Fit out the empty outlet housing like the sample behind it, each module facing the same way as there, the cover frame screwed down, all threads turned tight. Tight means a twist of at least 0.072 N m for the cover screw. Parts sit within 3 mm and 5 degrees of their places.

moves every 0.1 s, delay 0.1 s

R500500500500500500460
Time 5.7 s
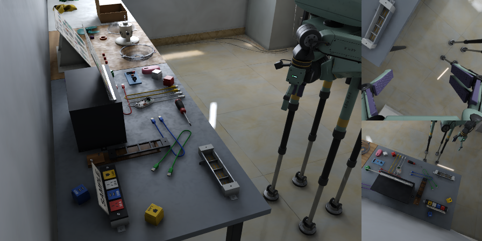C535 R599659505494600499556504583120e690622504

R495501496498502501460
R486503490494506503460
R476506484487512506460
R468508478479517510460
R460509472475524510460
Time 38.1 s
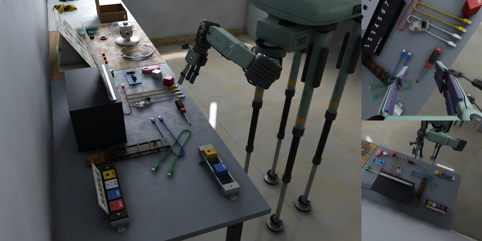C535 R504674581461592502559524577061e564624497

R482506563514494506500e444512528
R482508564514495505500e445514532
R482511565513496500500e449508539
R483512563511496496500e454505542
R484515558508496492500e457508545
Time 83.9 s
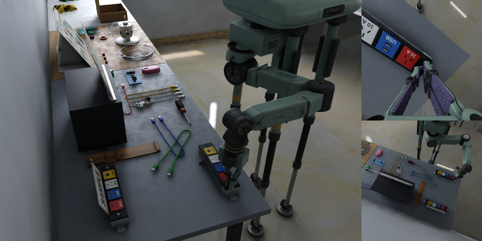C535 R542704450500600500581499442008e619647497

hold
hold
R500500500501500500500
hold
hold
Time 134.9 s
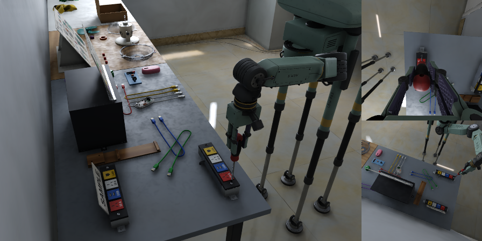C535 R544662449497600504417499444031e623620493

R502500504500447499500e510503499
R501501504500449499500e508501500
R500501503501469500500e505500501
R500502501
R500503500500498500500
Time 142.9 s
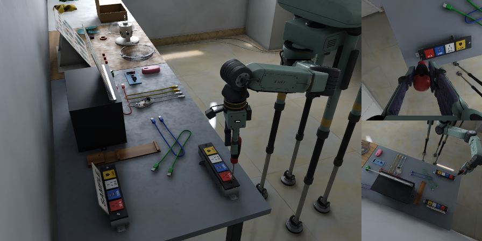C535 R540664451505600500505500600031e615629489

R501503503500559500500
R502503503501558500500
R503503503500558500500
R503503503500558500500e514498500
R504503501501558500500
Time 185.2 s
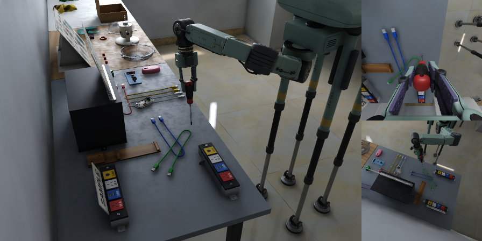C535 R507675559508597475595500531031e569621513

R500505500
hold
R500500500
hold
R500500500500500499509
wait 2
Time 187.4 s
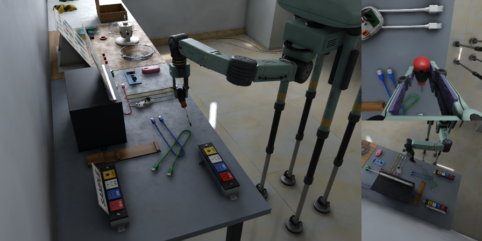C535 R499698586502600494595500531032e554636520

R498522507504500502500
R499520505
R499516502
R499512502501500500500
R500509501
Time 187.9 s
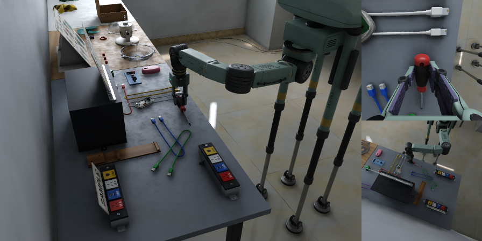C535 R498710590500600499595500531032e553643519

R500505500
R500502500
hold
hold
R499501500500500500530
hold
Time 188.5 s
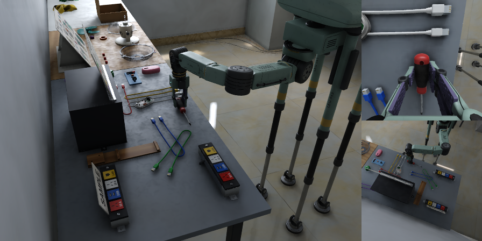C535 R498712590500600500595500531032e553644519

hold
hold
hold
hold
hold
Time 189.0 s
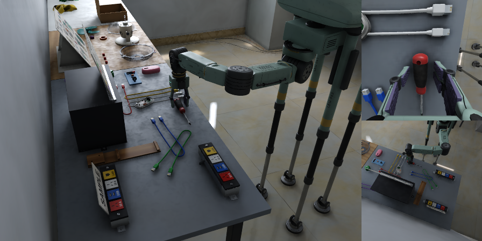C535 R497713590500600500595500531062e553644519

hold
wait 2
R500493500
R500487500
R500484500
R501483500
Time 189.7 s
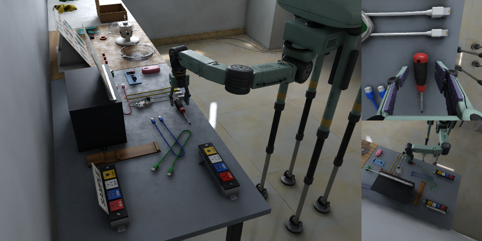C535 R497709590500600500595500531062e553642519

R501480500501500503500
R500476500501500507500
R501466499502500517500
R505457500503500526500e532478474
R513449498504500527500e538478472
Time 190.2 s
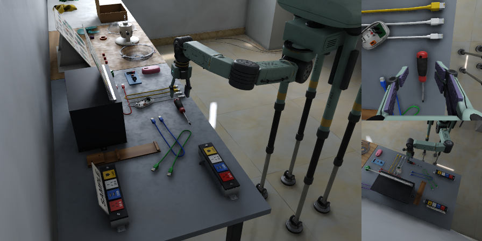C535 R498697590487599502594512531062e558636515

R520447497503500522500e539478475
R528455496502500514500e535482481
R534465496501500508500e526496483
R533481496501500506500e516512484
R528494496501500505500e514513485
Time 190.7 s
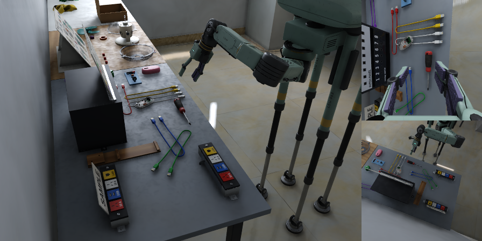C535 R512671588452587506584544532062e578628501

R518503498501500504500e510508491
R509507499
R502506500500500500500
R500503500
hold
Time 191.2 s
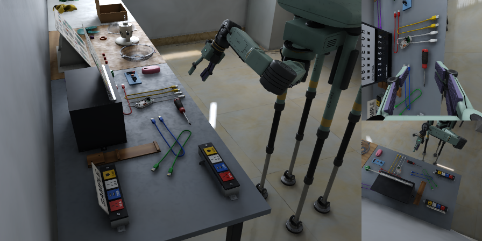C535 R518672587447584507581548533062e581631499

hold
hold
hold
hold
hold
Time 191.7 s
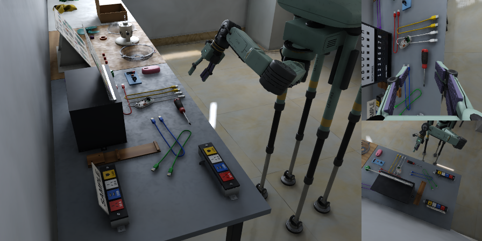C535 R518672587447585507581548533062e581631499

hold
hold
hold
hold
hold
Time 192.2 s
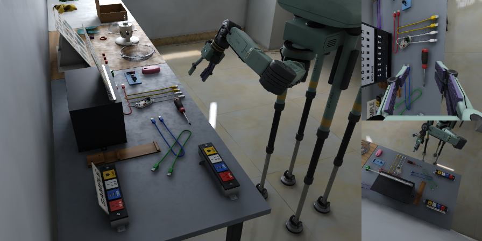C535 R518672587447585507581548533062e581631499

done
